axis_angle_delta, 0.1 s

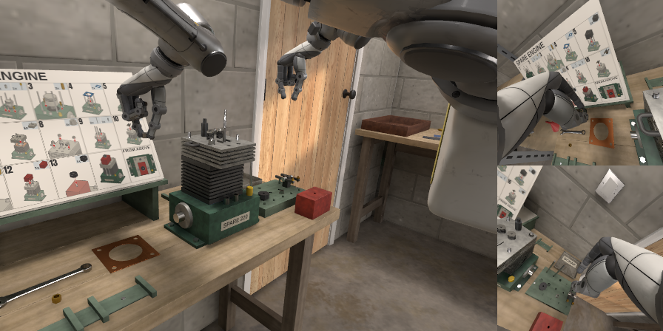R 592 -247 352, 0 1 -100, 100 -1 0, 9, tips 16 32 134, 16 68 136, 7 47 80, -11 44 71. L 674 152 272, 0 0 -100, -90 -43 0, 1, tips 17 -38 134, 17 -63 134, 7 -48 69, -11 -46 61. Base. Camera 42 512 422, 64 -71 -29, -73 -68 6

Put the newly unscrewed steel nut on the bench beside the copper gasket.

right position: 0.1 0.1 0.0; rotation: -0.11 0.13 -0.99 0.3; gripper: 0.9; thumb: 0.0 0.0 0.0; index: 0.0 0.0 0.0; middle: 0.0 0.0 0.0; ring: 0.0 0.0 -0.1
left position: -1.7 4.1 -3.5; rotation: 0.01 0.05 -1.00 6.8; gripper: 0.0; thumb: -0.1 -0.9 -0.3; index: 0.2 0.9 -0.3; middle: 0.0 0.0 0.0
base: 0.0 0.0 0.0
